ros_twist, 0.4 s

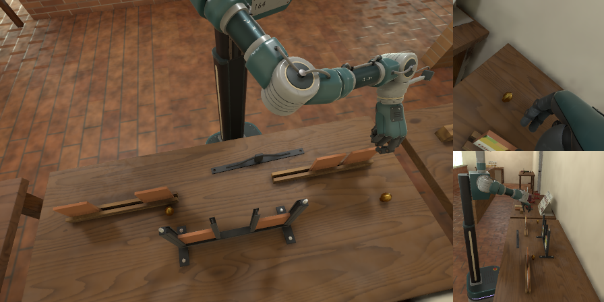R 521 177 164, -1 -2 -100, 95 -30 -1, 31, tips 15 24 125, 24 70 126, 6 70 126, -10 40 66, -21 39 60. Base. Camera 639 -394 775, -45 21 -87, 48 88 -3

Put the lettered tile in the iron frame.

twist: {linear: {x: -0.001, y: 0.006, z: -0.142}, angular: {x: 0.01, y: 0.00, z: 0.00}}
gripper: {position: 0.031}
thumb: {thumb_x: 0.000, thumb_y: 0.000, thumb_z: 0.000}
index: {index_x: 0.000, index_y: 0.000, index_z: 0.000}
middle: {middle_x: 0.000, middle_y: 0.000, middle_z: 0.000}
ring: {ring_x: 0.000, ring_y: 0.000, ring_z: 0.000}
little: {little_x: 0.000, little_y: 0.000, little_z: 0.000}
cmd_vel: {linear: {x: 0.000, y: 0.000}, angular: {z: 0.000}}
